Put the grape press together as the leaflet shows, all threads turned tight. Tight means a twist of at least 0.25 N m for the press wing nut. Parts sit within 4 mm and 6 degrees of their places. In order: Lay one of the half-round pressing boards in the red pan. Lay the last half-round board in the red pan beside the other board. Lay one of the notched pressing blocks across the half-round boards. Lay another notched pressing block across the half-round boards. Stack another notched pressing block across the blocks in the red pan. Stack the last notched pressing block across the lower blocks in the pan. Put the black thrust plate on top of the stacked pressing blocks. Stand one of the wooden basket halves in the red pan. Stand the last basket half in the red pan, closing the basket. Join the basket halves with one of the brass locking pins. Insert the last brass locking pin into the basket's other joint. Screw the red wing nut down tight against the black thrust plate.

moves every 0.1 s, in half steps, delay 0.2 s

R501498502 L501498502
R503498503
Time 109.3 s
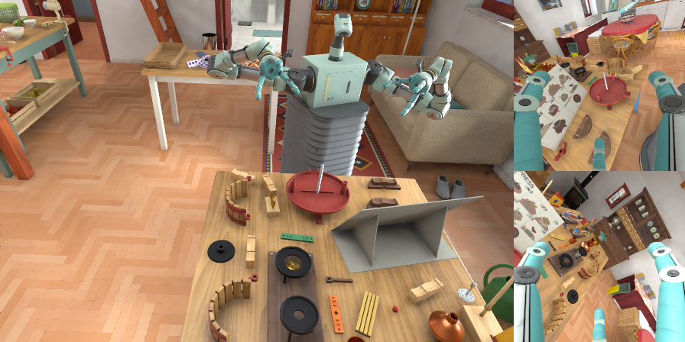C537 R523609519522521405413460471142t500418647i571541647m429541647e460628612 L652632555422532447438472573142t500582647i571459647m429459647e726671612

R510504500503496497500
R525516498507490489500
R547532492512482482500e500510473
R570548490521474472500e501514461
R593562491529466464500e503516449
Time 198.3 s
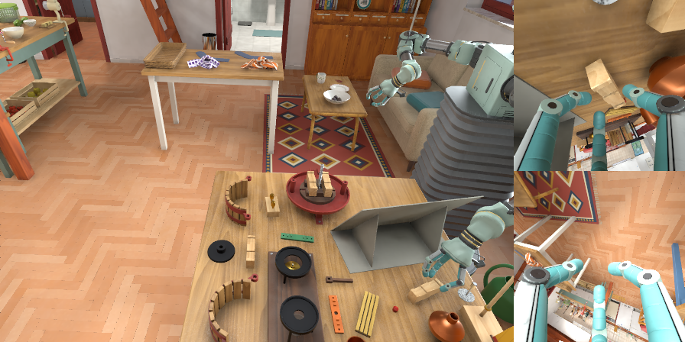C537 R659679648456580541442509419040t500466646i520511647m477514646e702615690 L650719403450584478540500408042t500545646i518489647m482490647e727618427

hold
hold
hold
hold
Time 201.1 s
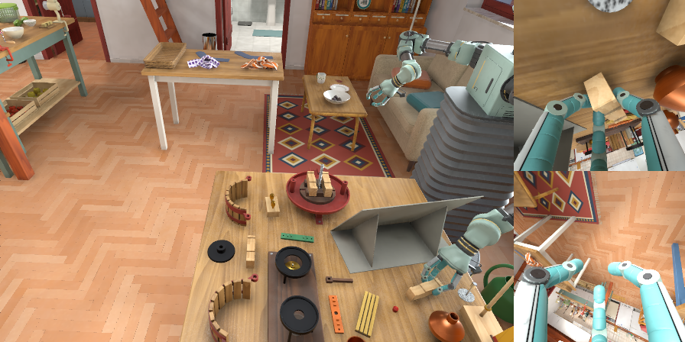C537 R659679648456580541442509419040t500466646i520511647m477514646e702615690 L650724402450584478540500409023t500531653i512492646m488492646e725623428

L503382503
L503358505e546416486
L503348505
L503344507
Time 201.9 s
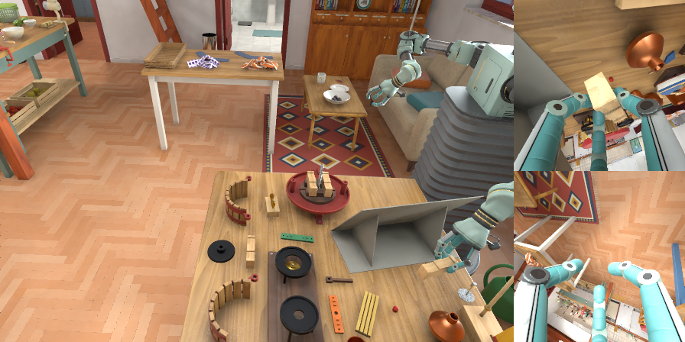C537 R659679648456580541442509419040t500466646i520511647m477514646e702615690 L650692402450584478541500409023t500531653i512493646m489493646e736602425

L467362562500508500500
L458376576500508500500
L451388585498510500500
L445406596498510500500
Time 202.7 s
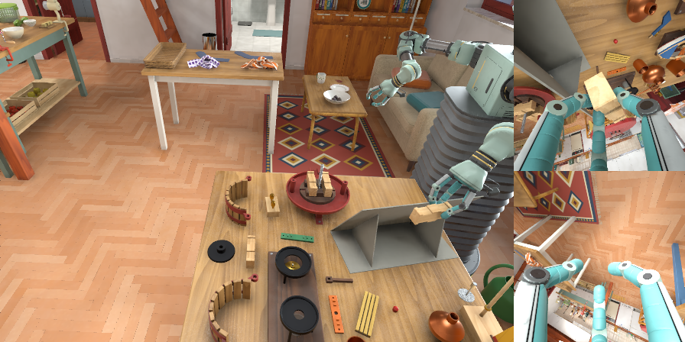C537 R659679648456580541442509419040t500466646i520511647m477514646e702615690 L637654422450584481534499406023t500531653i512493646m489493646e737596426

L426472626498512500500e368642537
L423482628498514501500
L423490630498514501500
L422498634496514501500
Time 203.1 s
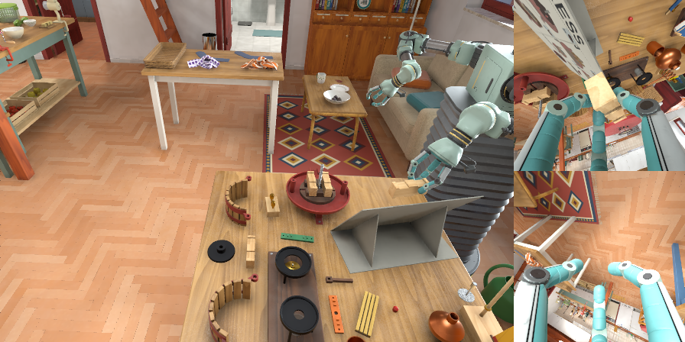C537 R659679648456580541442509419040t500466646i520511647m477514646e702615690 L626648440449584484527498404023t500531653i512493646m489493646e722613428

L422506632496514501500
L422514632496514501500
L424520632498514501500
L425528630498512501500
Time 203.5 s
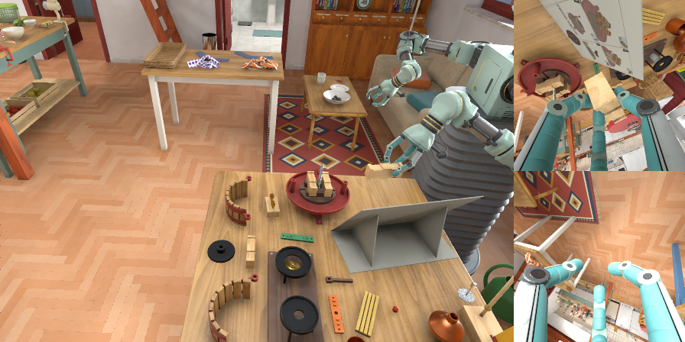C537 R659679648456580541442509419040t500466646i520511647m477514646e702615690 L613648460448584487520497402023t500531653i512493646m489493646e702627438

L427532631498512501500
L427538627498512501500
L427542627498512501500
L430548623498512501500
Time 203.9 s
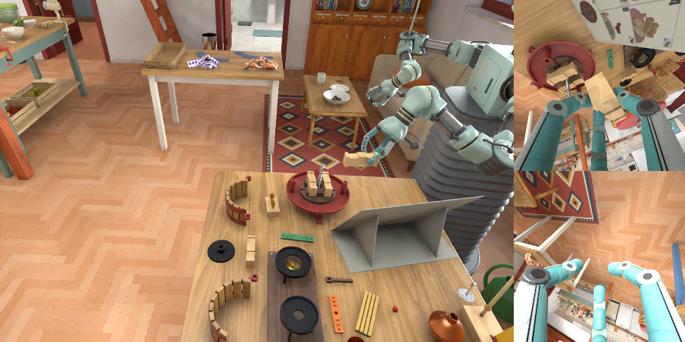C537 R659679648456580541442509419040t500466646i520511647m477514646e702615690 L601653479447584489513496401023t500531653i512493646m489493646e686633451

L431554620498512501500
L437558613498510501500
L444560600500510502500
L454564582
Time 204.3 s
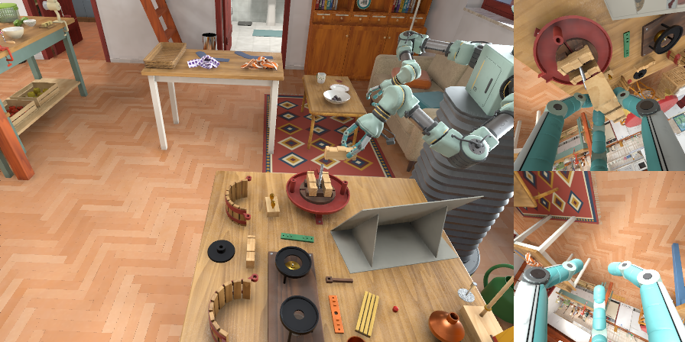C537 R659679648456580541442509419040t500466646i520511647m477514646e702614690 L589660498446584492507495400023t500531653i512493646m489493646e675638467

L468570560
L481576537
L494582519
L501584506
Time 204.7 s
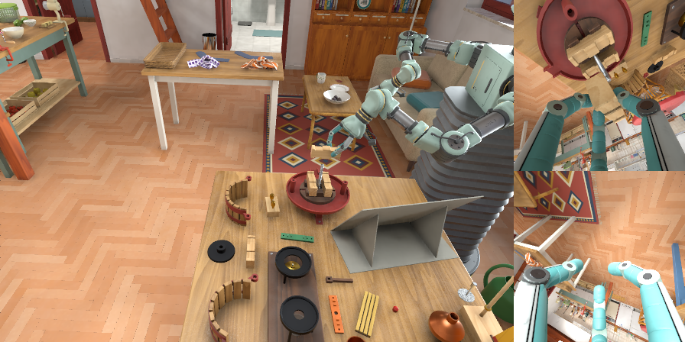C537 R659679648456580541442509419040t500466646i520511647m477514646e702614690 L580670512445584494503494400023t500531653i512493646m489493646e669643480

L502582500
L502572499
L502558499
L504536501
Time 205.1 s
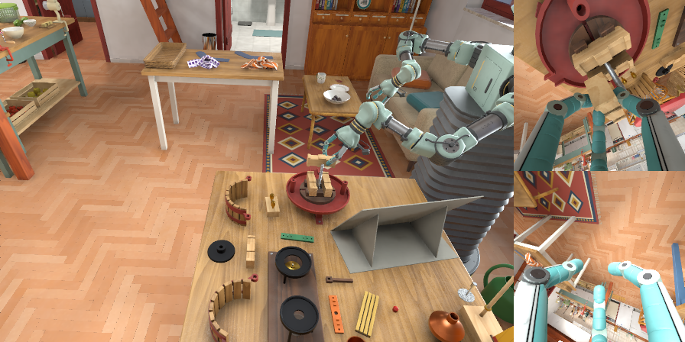C537 R659679648456580541442509419040t500466646i520511647m477514646e702614690 L579684514445583494503494400023t500531653i512493646m489493646e671649482

hold
hold
hold
hold
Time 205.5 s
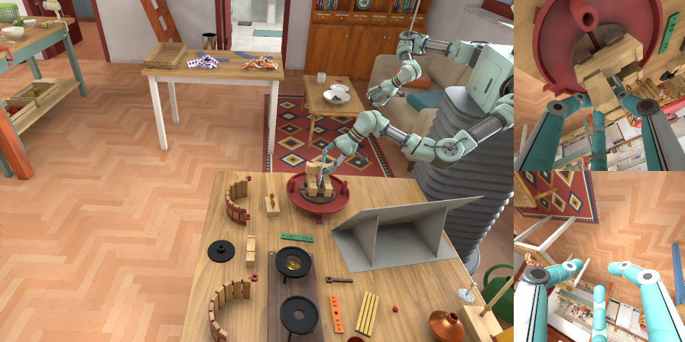C537 R659679648456580541442509419040t500466646i520511647m477514646e702614690 L579692514445583494503494400023t500531653i512493646m489493646e672652483

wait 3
L502496499
hold
hold
L502510500496496501500
L503522503492494500500
L505530505492494500500
L503526503
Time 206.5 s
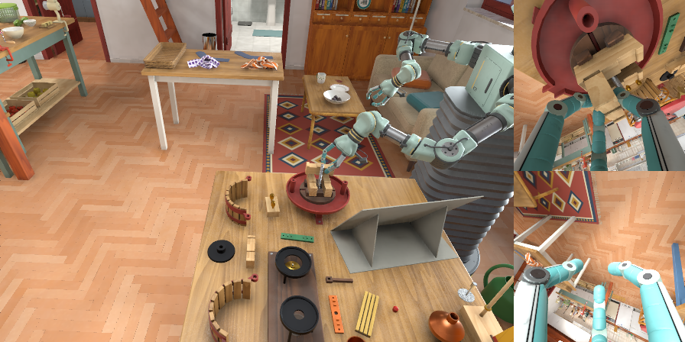C537 R659679648456580541442509419040t500466646i520511647m477514646e702614690 L579692514445583493504494400023t500531653i512493646m489493646e672652483

L504516501498496501500
hold
L504502499
hold
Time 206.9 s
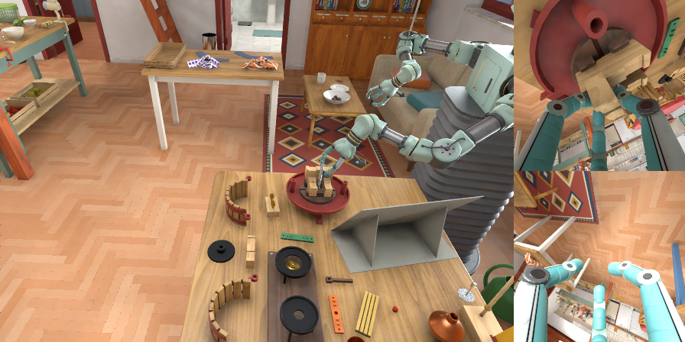C537 R659679648456580541442509419040t500466646i520511647m477514646e702614690 L579697514445583489506491401023t500531653i512493646m489493646e672654485

hold
hold
Lt500502499i506496500m494497499
Lt500507497i506497499
hold
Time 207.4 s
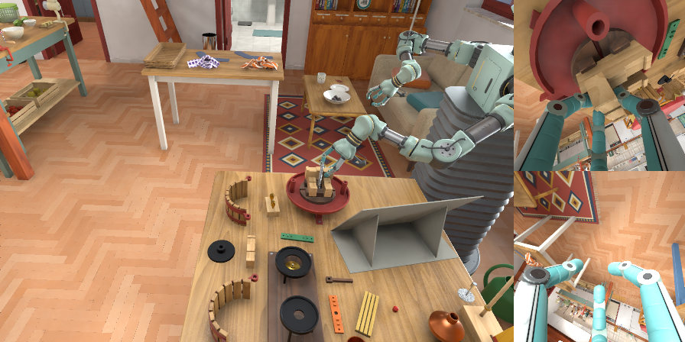C537 R659679648456580541442509419040t500466646i520511647m477514646e702614690 L579697514445583489507491401023t500531653i512493646m489493646e672654485

Lt500507497i507496500m494497499
Lt500508499i503498501m492495501
Lt500501498m494497501
Lt500497499i500500502
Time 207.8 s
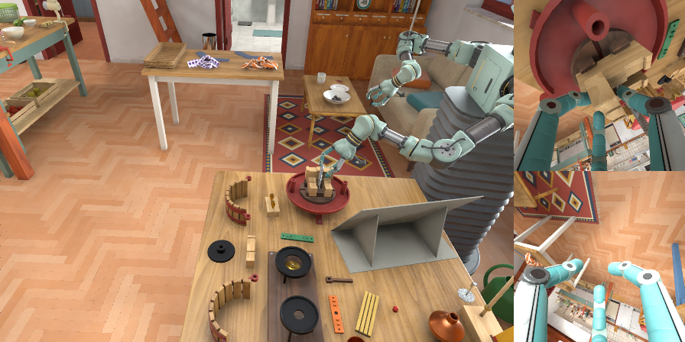C537 R659679648456580541442509419040t500466646i520511647m477514646e702614690 L579697514445583489507491401037t500538650i518490645m483490645e672654485

Li499500502m499500501
Li499500502
hold
Li501499501
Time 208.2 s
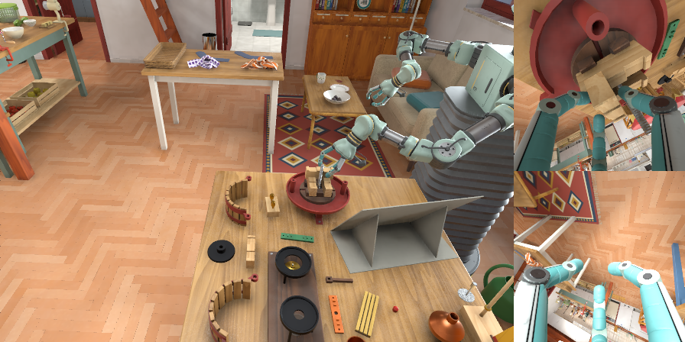C537 R659679648456580541442509419040t500466646i520511647m477514646e702614690 L579697514445583489507491401042t500538648i519489647m477487646e672654485

Li503499500
Li504498499
Li506497499
Li506498499
Li506498500
L502486500i505499501
L501468502i503500503
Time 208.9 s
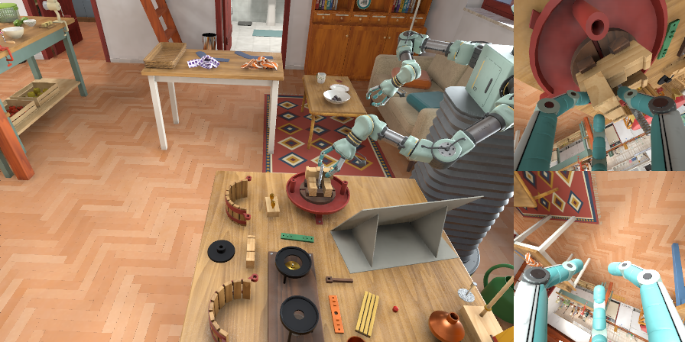C537 R659679648456580541442509419040t500466646i520511647m477514646e702615690 L579697514445583489507491401042t500538648i520488645m477487646e672654485

L501442502i497502502
L501420502t500499499i496501501
L502404500t500498499
L502396500t500497499
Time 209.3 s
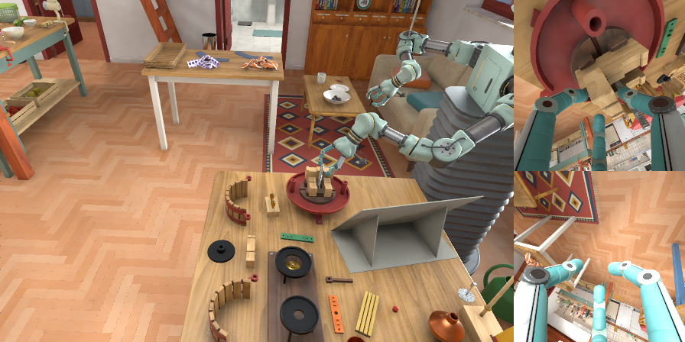C537 R659679648456580541442509419040t500466646i520511647m477514646e702615690 L579694515445583489507491401045t500538648i524488647m477487646e672653485

L502390499i499500499
L502384499
L502386499
L504392501
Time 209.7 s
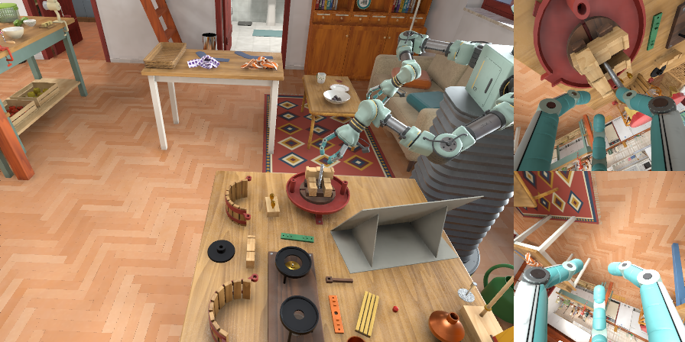C537 R659679648456580541442509419040t500466646i520511647m477514646e702614690 L579679515445583489507491401040t500535647i520489647m477487646e669647485

L504412501
L504436501
L504462501
hold
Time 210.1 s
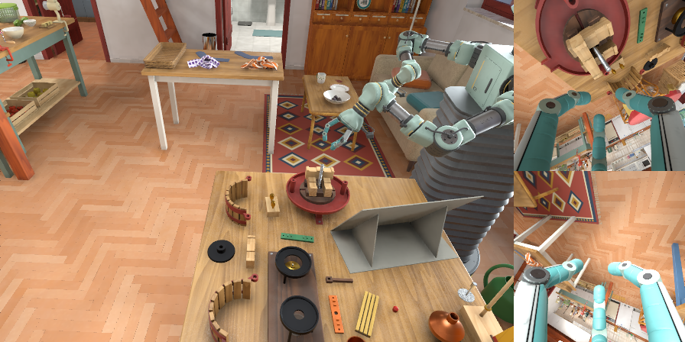C537 R659679648456580541442509419040t500466646i520511647m477514646e702614690 L579663515445583489507491401040t500535647i519489646m477487646e666640485

hold
hold
hold
B502497504
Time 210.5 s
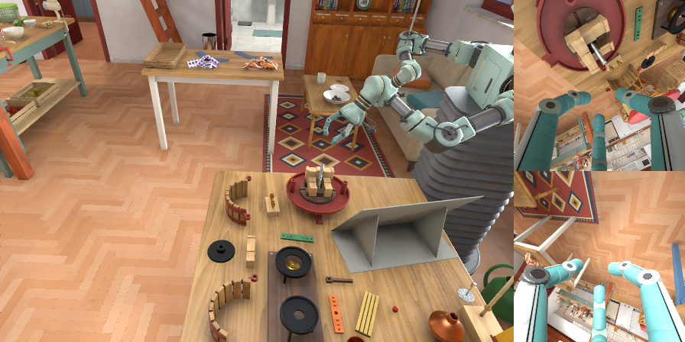C537 R659679648456580541442509419040t500466646i520511647m477514646e702614690 L579659515445583489507491401040t500535647i519489646m477487646e665637485

B508487515
L502496500 B517474531
B526462546
B531454555
B534451559
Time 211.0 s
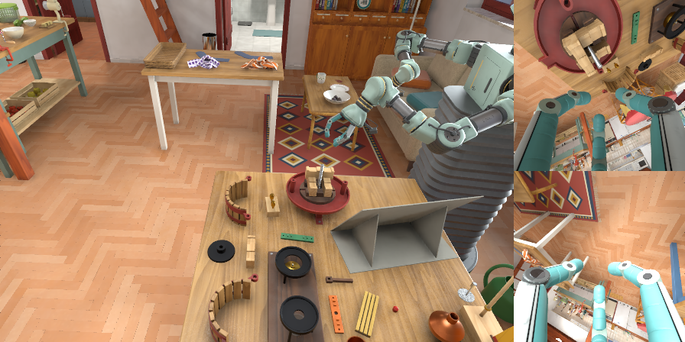C537 R655678647454579540445510417040t500466646i520511647m477514646e695615692 L580659511445583487511491401040t500535647i519489646m477487646e666637486

B533453557
B529459550
B521469538
B511483522
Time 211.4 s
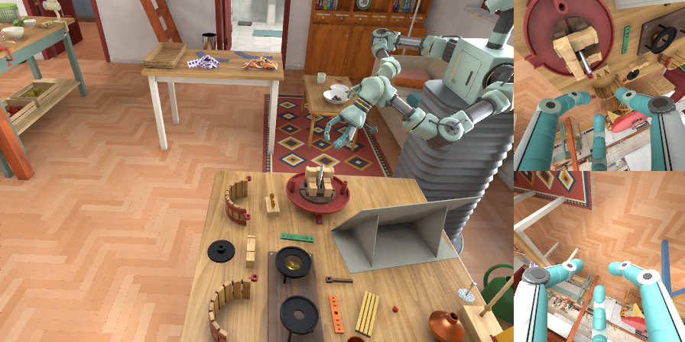C537 R632680652449580531459509409040t500466646i520511647m477514646e666615700 L579658505449583477526490404040t500535647i519489646m477487646e670637492

B504494508
B502499501
B504498501
B506496503
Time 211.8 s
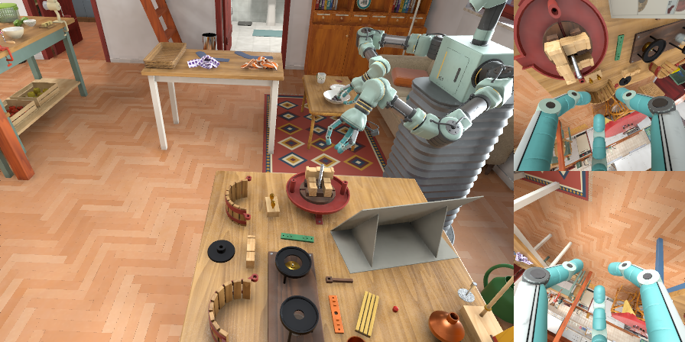C537 R621679651446580527466509406040t500466646i520511647m477514646e651614701 L580659500450583474533490406040t500535647i519489646m477487646e672637494

B509493504
B512491505
B515490506
B517489507
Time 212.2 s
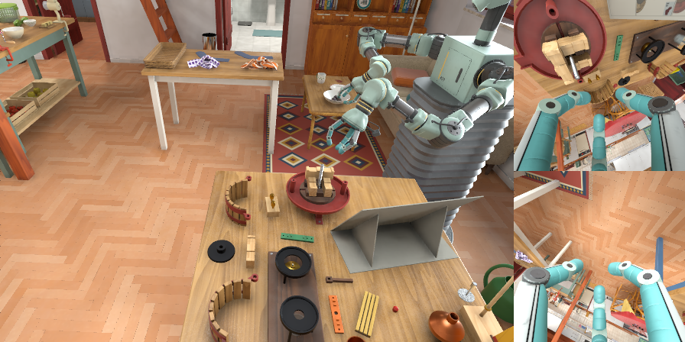C537 R620679650446579527467510406040t500466646i520511647m477514646e649615702 L579659499450583474534491406040t500535647i519489646m477487646e670637495

B519487508
B521485509
B524484510
B526483511
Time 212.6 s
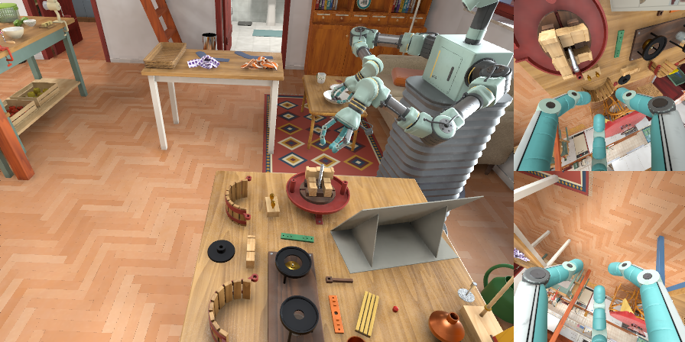C537 R611679652445580526469509406040t500466646i520511647m477514646e640615704 L574658500451583473536491407040t500535647i519489646m477487646e665637498

B528481512
B530479513
B533478514
B535477515
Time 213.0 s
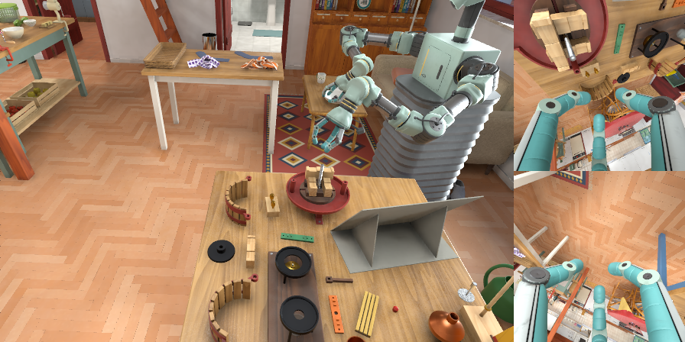C537 R599679653445580524471509405040t500466646i520511647m477514646e626615706 L566659501452583471539491408040t500535647i519489646m477487646e657637501

B537476515
B538474516
B540473517
B542472518
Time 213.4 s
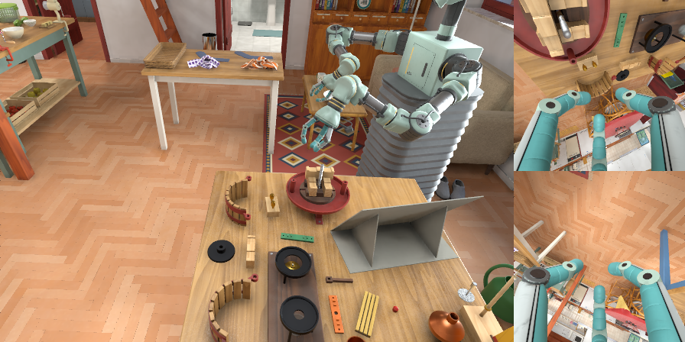C537 R582679655444580522475509404040t500466646i520511647m477514646e607615709 L555658501453583469542491410040t500535647i519489646m477487646e646637505

B544471519
B546470519
B547469520
B549468520
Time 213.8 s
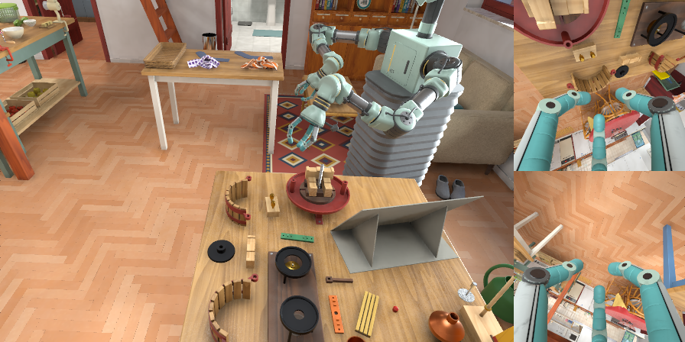C537 R561679656443580519480509402040t500466646i520511647m477514646e583615711 L542658501454583467547491412040t500535647i519489646m477487646e633637509

B550467522
B552466522
B553465523
B554464523
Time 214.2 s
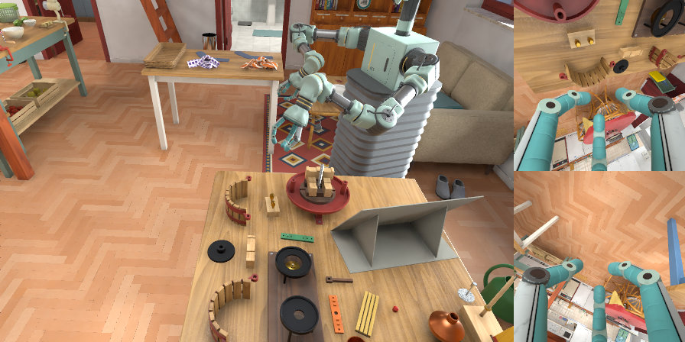C537 R537679655442580516486509401040t500466646i520511647m477514646e556615712 L527658500457583465552491415040t500535647i519489646m477487646e617637513

B555464523
B556463523
B557463524
B558462525
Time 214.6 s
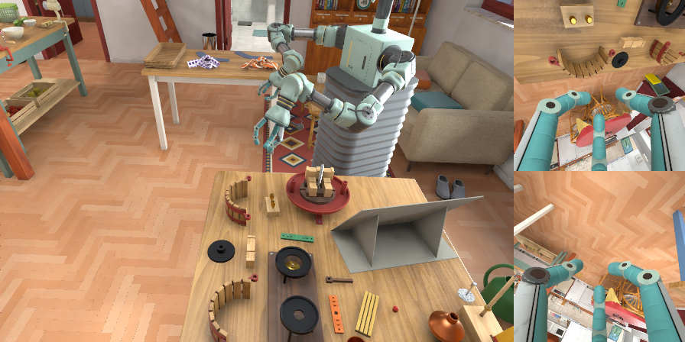C537 R511679653441580512492509401040t500466646i520511647m477514646e526615711 L511659497459583462557491419040t500535647i519489646m477487646e600637517

B559462525
B559461525
B559461525
B560461525
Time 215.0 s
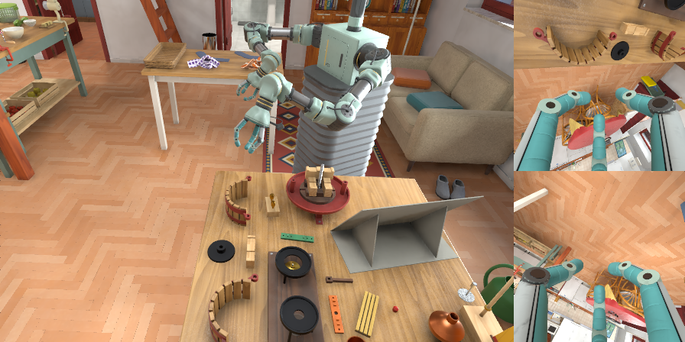C537 R483679649440580508499509400040t500466646i520511647m477514646e494615708 L494658494462583459563491423040t500535647i519489646m477487646e581637519

B560461525
B560460525
B560460526
B561461526
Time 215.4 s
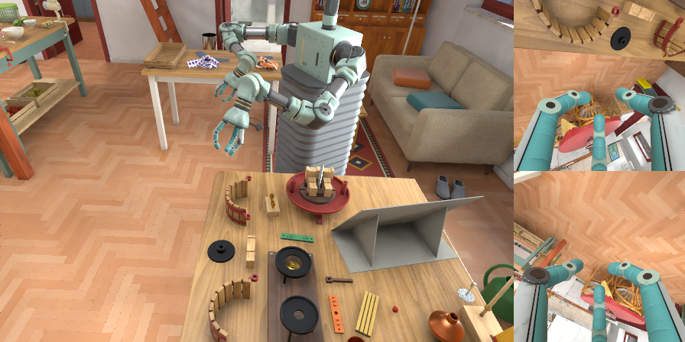C537 R454679643440580504506509401040t500466646i520511647m477514646e461614702 L476658489465583456568491427040t500535647i519489646m477487646e561637520

B561461526
B560461525
B560461525
B559461525
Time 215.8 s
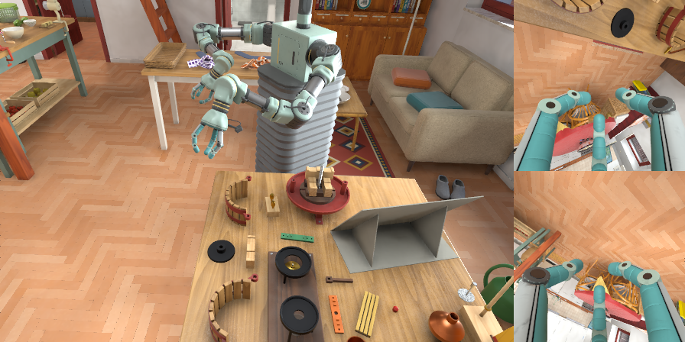C537 R425679635440580499514509401040t500466646i520511647m477514646e428614694 L458658483468583454573491432040t500535647i519489646m477487646e541637520

B559461525
B558462524
B557463524
B556463524
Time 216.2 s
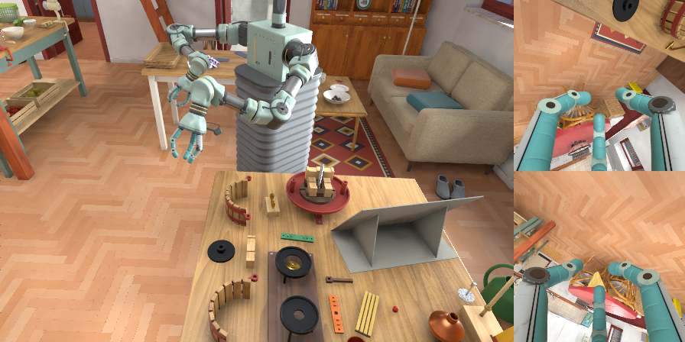C537 R398679624440580495521509403040t500466646i520511647m477514646e396614684 L441659475471583452578491438040t500535647i519489646m477487646e522637518

B555463524
B555464523
B554465522
B552466522
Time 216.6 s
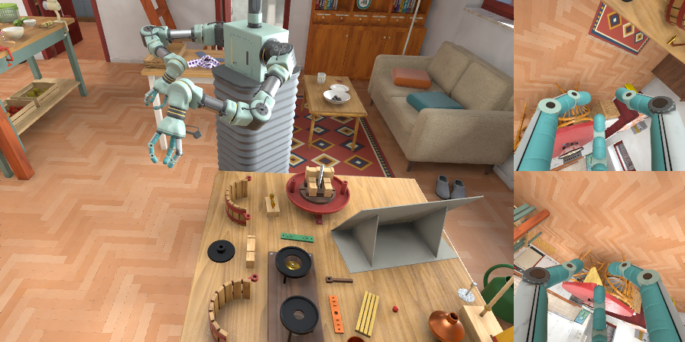C537 R372679613440580491527509404040t500466646i520511647m477514646e366614672 L426659467475583450582491443040t500535647i519489646m477487646e503637516

B550467522
B549468521
B548468520
B546469519
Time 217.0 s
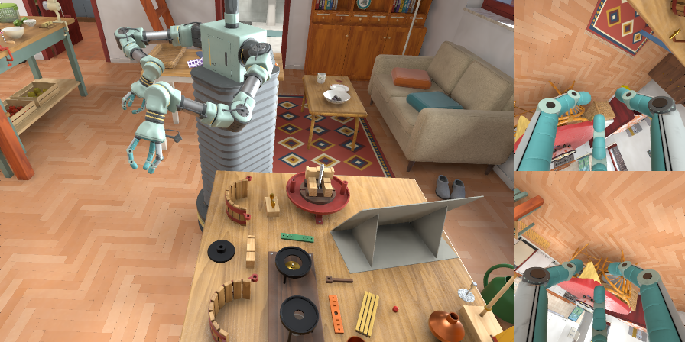C537 R349679600441580487533509406040t500466646i520511647m477514646e340614660 L412659458478583448585491449040t500535647i519489646m477487646e486637512

B545470519
B543472518
B541473518
B539474517
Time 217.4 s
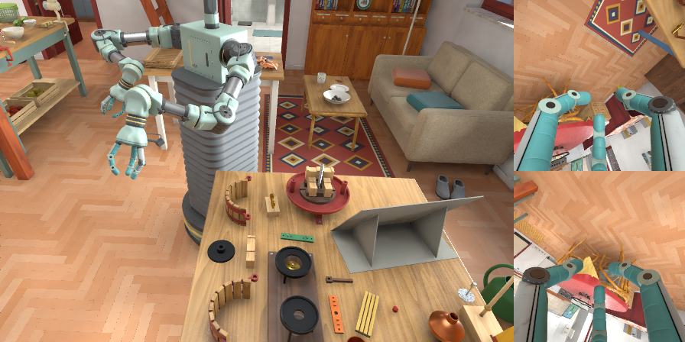C537 R329679589442580484538509408040t500466646i520511647m477514646e317614647 L400658450481583447588491453040t500535647i519489646m477487646e471637508

B538475516
B535476515
B533478514
B531479513
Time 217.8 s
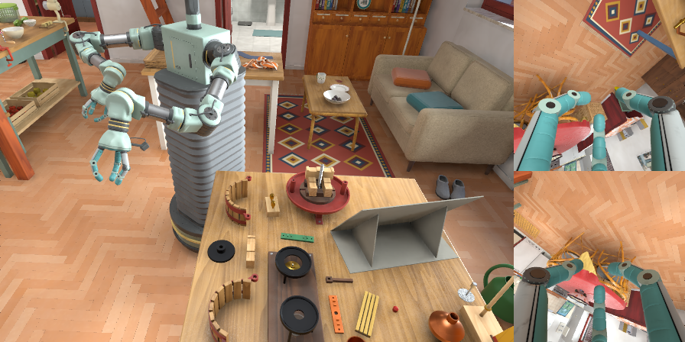C537 R313679577443580481543509410040t500466646i520511647m477514646e298614635 L391658442483583446590491458040t500535647i519489646m477487646e459637503

B529481512
B527482511
B525484511
B522485510
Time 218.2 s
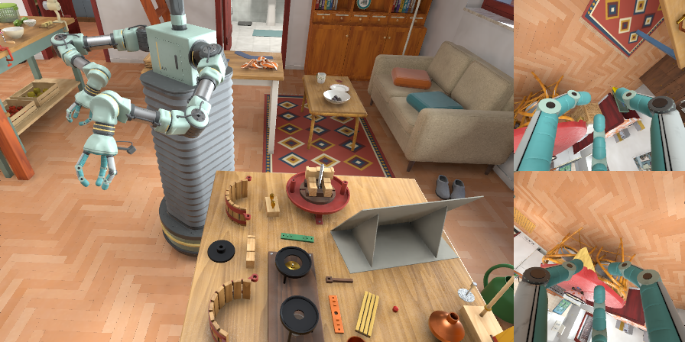C537 R301679568443580479546509412040t500466646i520511647m477514646e283614625 L383659436486583446592491461040t500535647i519489646m477487646e449637499

B519486509
B517488507
B515490506
B513491505
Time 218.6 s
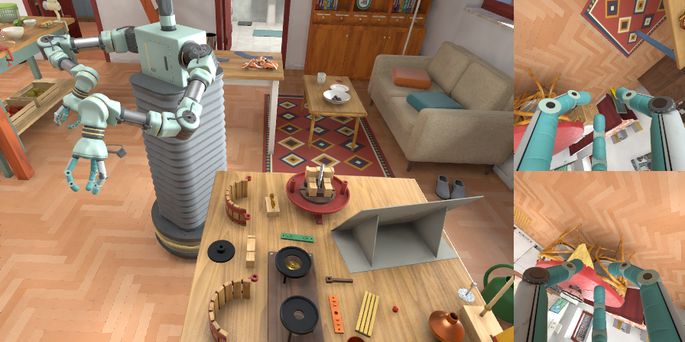C537 R292679560444580477549509413040t500466646i520511647m477514646e273614617 L378659431487583445593491464040t500535647i519489646m477487646e442637496

B511493504
B508495504
B505497503
B503498501
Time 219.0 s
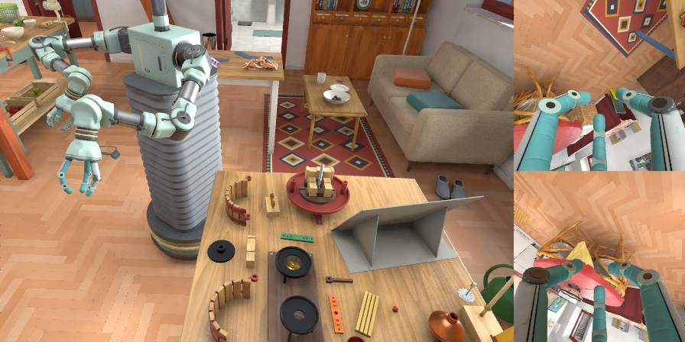C537 R287679556444580476550509414040t500466646i520511647m477514646e266614613 L375659428488583445593491465040t500535647i519489646m477487646e438637494

B502499501
B504499504
B508498510
B513496516
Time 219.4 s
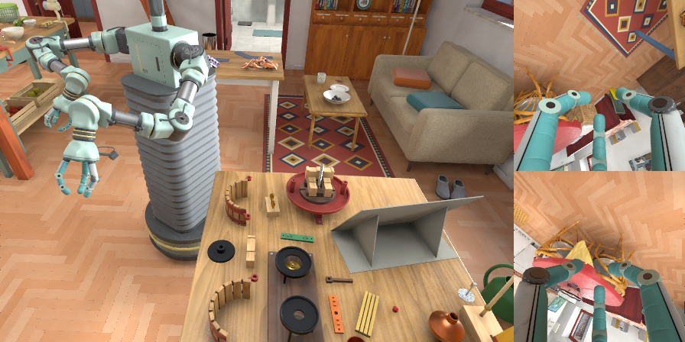C537 R285679555444580476550509414040t500466646i520511647m477514646e265614611 L374658427488583445593491466040t500535647i519489646m477487646e437637494

B518495521
B523495526
B527494531
B531493537
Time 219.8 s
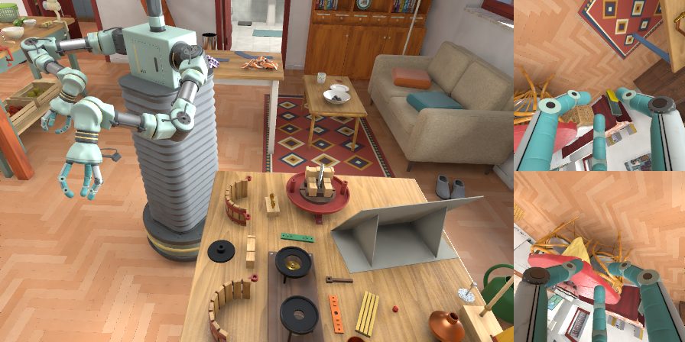C537 R285679547445580474554509416040t500466646i520511647m477514646e262615602 L379658423490583445595491470040t500535647i519489646m477487646e438637492

B535492542
B539492546
B542491549
B545490553
